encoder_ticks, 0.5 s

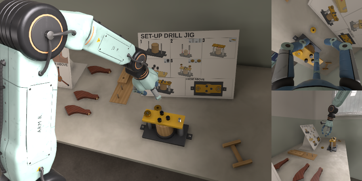R joints 16 20 117 7 19 49, 462 -134 173, 27 -8 -96, 31 -94 16, 48, tips 0 -32 147, 27 16 146, -28 16 147. Torso joints 268. Base. Camera -102 -388 904, 57 33 -75, 32 -93 -17
2227,2274,3382,2122,2262,2609,48,0,-32,147,27,16,146,-28,16,147,268,0,0,2048

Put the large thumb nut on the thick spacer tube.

2208,2498,3160,2083,2429,2535,48,0,-32,147,27,16,146,-28,15,146,268,0,0,2048
